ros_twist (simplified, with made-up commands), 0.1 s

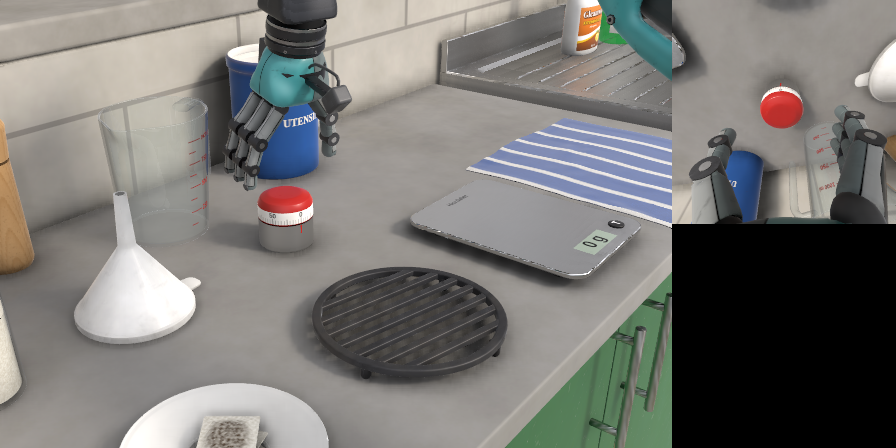R 398 -578 108, 10 -15 -98, 84 55 0, 100, tips 0 -58 122, 19 57 124, 0 57 124, -19 57 124. Camera 402 214 404, -7 -90 -43, -100 8 -1

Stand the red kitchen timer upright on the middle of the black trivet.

twist: {linear: {x: -0.005, y: -0.005, z: -0.066}, angular: {x: 0.00, y: 0.00, z: 0.00}}
gripper: {position: 0.091}
thumb: {thumb_x: 0.000, thumb_y: 0.036, thumb_z: 0.000}
index: {index_x: 0.000, index_y: -0.031, index_z: 0.001}
middle: {middle_x: 0.000, middle_y: -0.031, middle_z: 0.001}
ring: {ring_x: 0.000, ring_y: -0.031, ring_z: 0.001}
